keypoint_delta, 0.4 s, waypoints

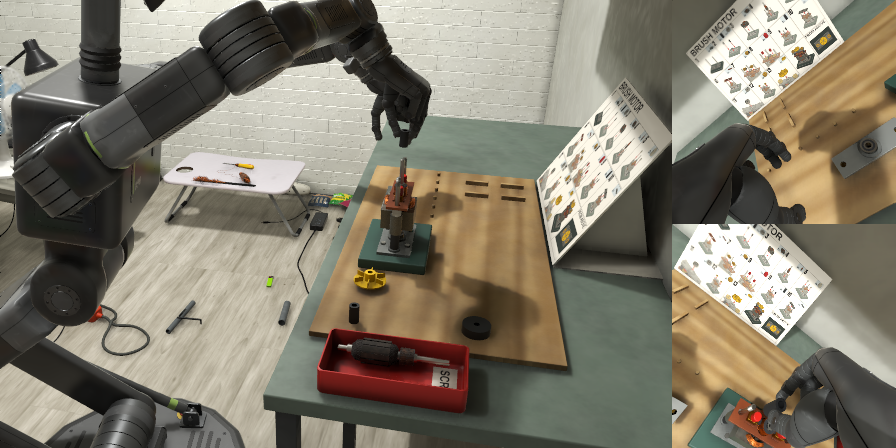R 131 367 1126, -1 100 0, 98 1 -19, 3, tips 16 34 124, 16 59 125, 6 45 62, -10 43 56, -22 41 51. L 138 467 1395, 0 100 0, -98 0 20, 50, tips 15 -14 124, 23 -80 126, 6 -79 125, -10 -41 66, -22 -39 59. Base. Camera 601, 1 44 90, 100 -2 0

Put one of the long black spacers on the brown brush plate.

R505522513505500500497500501t501510497i501491497m500499500r500500500l500500501 L500500499495499501504499499t500500500i500500500m500500500r500500500l500500500 B500500500
